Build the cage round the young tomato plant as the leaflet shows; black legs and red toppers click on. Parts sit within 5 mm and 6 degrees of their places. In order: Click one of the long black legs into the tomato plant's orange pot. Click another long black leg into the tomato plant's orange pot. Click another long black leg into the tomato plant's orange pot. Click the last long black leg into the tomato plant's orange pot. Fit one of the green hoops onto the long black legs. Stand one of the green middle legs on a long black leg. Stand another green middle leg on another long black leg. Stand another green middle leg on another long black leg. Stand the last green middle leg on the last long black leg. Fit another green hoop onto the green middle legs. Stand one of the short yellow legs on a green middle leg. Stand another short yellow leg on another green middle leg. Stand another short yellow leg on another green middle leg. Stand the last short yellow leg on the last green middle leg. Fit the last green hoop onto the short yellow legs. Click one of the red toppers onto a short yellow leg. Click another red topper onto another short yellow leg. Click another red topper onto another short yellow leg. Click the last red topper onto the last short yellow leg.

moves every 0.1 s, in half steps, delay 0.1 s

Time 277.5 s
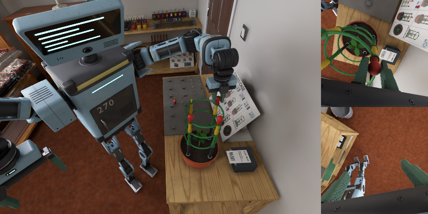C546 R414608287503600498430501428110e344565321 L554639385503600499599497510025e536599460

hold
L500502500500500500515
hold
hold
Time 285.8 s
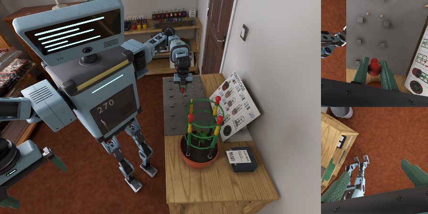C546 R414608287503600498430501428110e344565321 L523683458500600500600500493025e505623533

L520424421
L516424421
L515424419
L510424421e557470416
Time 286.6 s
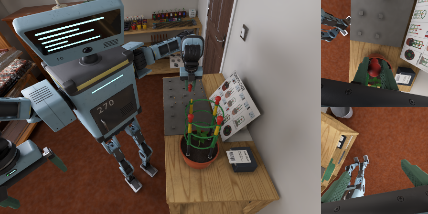C546 R414608287503600498430501428110e344565321 L528647421500600501600500493025e534613492

L495426417e515448411
L495430417e503432420
L495436419e494430425
L494456425498500500500e489442435
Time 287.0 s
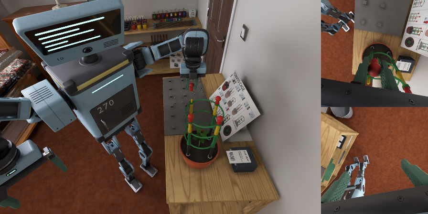C546 R414608287503600498430501428110e344565321 L527633405500600501600500493025e536603478

L495480433e491464443
L499506458e497488464
L500524480
L500520496
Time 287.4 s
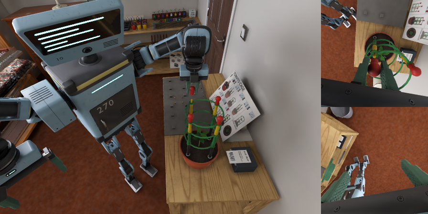C546 R414608287503600498430501428110e344565321 L525628391500600500600500493025e534595465

L500508500
hold
hold
L500502500
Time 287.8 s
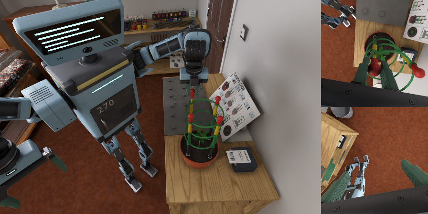C546 R414608287503600498430501428110e344565321 L525631391500600500600500493025e535596465

L500504502
L500506502
L502508502
L502508502
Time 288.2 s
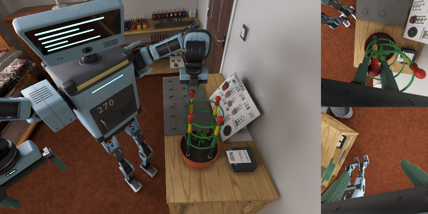C546 R414608287503600498430501428110e344565321 L525631391500600500600500493025e535596465

L500508502
L500508502
L500508502
L500510500
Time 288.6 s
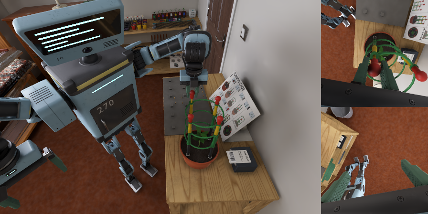C546 R414608287503600498430501428110e344565321 L525633391500600500600500493025e535597466

L500510500
L500510500
L500508500
L500508500500500500490
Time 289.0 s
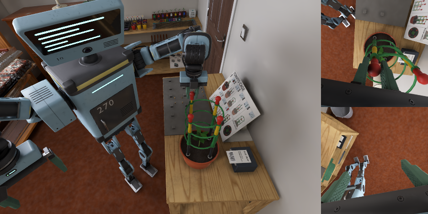C546 R414608287503600498430501428110e344565321 L525635391500600500600500493025e535598466

L500508500
L500510500
L500510500
L500508500
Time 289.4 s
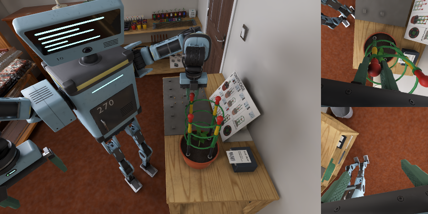C546 R414608287503600498430501428110e344565321 L525637391500600500600500493024e536599467

L500508500
L500510500
L500510500
L500510500
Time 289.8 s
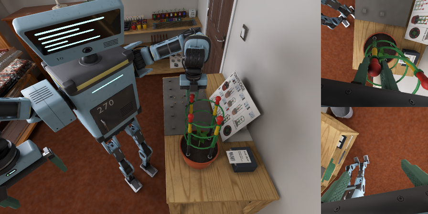C546 R414608287503600498430501428110e344565321 L525639391500600500600500493024e536600467

L500510500
L500514500
L500518500
L502522500
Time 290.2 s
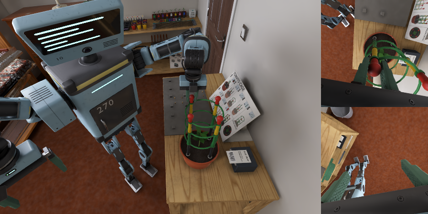C546 R414608287503600498430501428110e344565321 L525640391500600499600500493024e536600467

L502526500
L502530500
L502534500
L502540502
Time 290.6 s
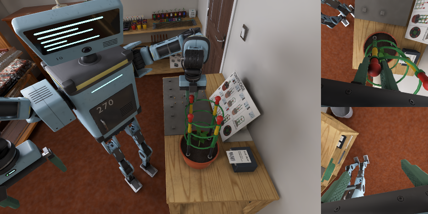C546 R414608287503600498430501428110e344565321 L525640391500600499600500493024e536600467

R504500498 L504500498500500500500
L504492500502500500500
L504494500502500500500
hold
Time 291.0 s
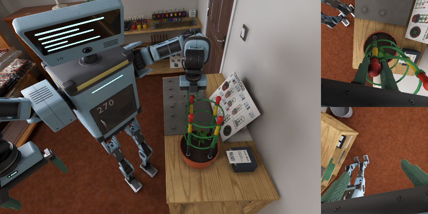C546 R414609286503600498430501428110e344565320 L525640391500600499600500493024e536601467

hold
R500502500
L502496500
L502492500
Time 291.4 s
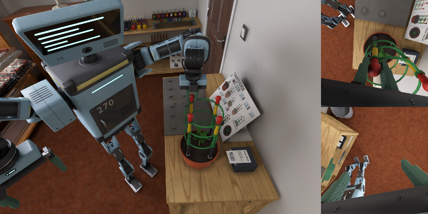C546 R414608287503600498430501428110e344565321 L525639391500600500600500493024e536600467

hold
L498498502
hold
hold
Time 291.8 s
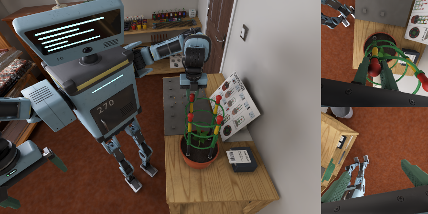C546 R414608287503600498430501428110e344565321 L525638391500600500600500493024e536600467

hold
L500504498500500500507
L500508500
L500510500
L500510500
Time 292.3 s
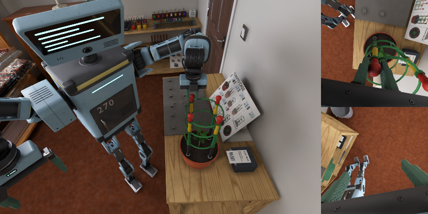C546 R414608287503600498430501428110e344565321 L525639391500600500600500493025e536600467

L500508500
hold
L500504500502500500500
hold
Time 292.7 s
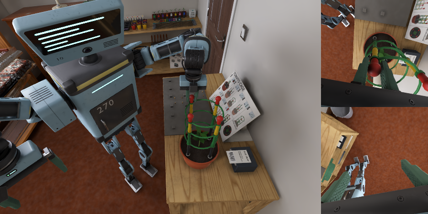C546 R414608287503600498430501428110e344565321 L525640391500600499600500493025e536601467

hold
L502504500500500500515
hold
hold
